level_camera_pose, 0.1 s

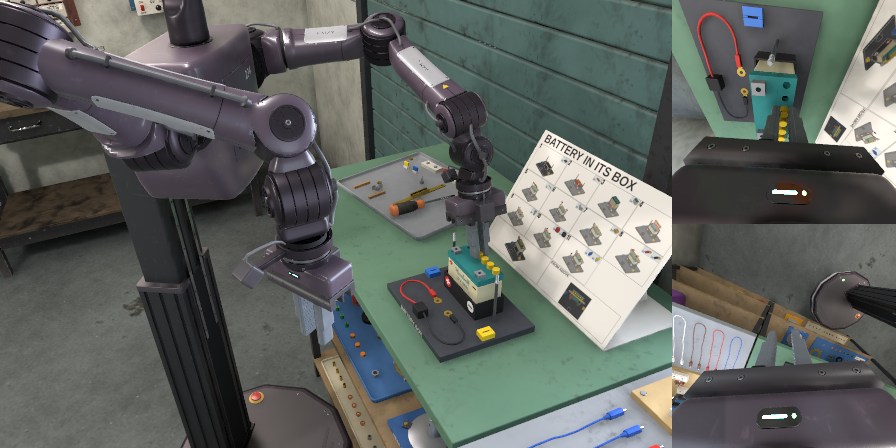R -70 520 578, 0 100 1, -76 0 66, 21. L 238 685 968, 8 98 -21, 94 -1 33, 11. Base. Camera 814, -4 52 85, 100 8 0
R483630394500600501424500566021 L559671492508598479594499533011 B500500500

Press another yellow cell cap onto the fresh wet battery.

R483630394500600501425499566021 L559675492507598480595500533000
